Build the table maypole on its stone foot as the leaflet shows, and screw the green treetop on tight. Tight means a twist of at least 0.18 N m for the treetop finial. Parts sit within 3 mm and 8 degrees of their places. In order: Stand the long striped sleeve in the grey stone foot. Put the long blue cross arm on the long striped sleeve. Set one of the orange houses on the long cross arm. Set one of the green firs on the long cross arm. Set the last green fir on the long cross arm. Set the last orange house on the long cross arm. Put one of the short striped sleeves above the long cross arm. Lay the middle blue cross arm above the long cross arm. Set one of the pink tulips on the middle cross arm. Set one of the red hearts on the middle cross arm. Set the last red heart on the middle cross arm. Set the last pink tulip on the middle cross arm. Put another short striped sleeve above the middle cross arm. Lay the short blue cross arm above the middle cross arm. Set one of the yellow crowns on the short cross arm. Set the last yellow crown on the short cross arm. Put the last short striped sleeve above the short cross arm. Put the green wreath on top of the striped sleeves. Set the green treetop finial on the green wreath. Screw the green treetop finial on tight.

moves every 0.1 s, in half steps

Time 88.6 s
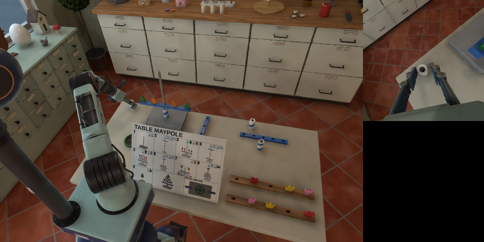C547 R404758532534586537575499433036e398645436

R500500500500500500460
R500500500500500500470
hold
R500496500
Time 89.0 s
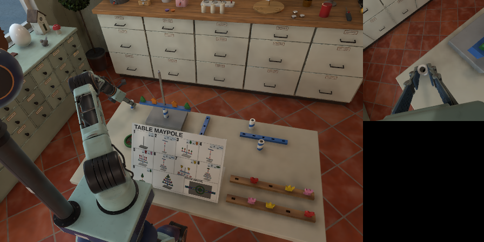C547 R404758532534586537575499433025e398645436

R502478501
R503456499
R512432495500506500500
R521416492500512500500
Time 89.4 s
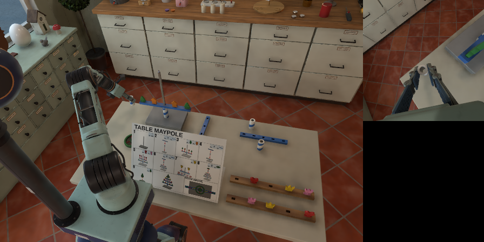C547 R406747531535586537573500431025e398639434

R532408489498516499500
R539406485498518499500
R543406481498520499500e524444482
R544408480498522499500
